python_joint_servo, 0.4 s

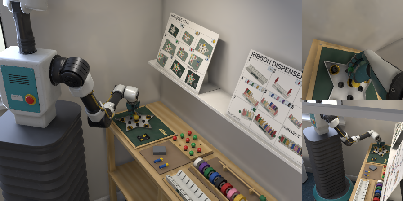R joints 21 6 73 15 -58 -17, 555 -257 48, 1 -1 -100, 98 21 0, 12, tips 15 31 124, 24 58 124, 5 59 125, -10 43 56, -22 42 51. Torso joints 447. Base. Camera -1188 -743 1160, 85 18 -49, 21 -98 1
arm.servo_j([0.362, 0.107, 1.271, 0.263, -1.005, -0.292])
arm.gripper.move(0.012)
arm.move_thumb(0.015, 0.031, 0.124)
arm.move_index(0.024, 0.058, 0.124)
arm.move_middle(0.005, 0.059, 0.125)
arm.move_ring(-0.010, 0.043, 0.056)
arm.move_little(-0.022, 0.042, 0.051)
torso.move(0.447)
base.move(0.000, 0.000, 0.000)

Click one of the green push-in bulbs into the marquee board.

arm.servo_j([0.355, 0.108, 1.303, 0.258, -1.036, -0.283])
arm.gripper.move(0.000)
arm.move_thumb(0.017, 0.057, 0.114)
arm.move_index(0.021, 0.048, 0.121)
arm.move_middle(0.006, 0.047, 0.119)
arm.move_ring(-0.010, 0.043, 0.055)
arm.move_little(-0.021, 0.041, 0.052)
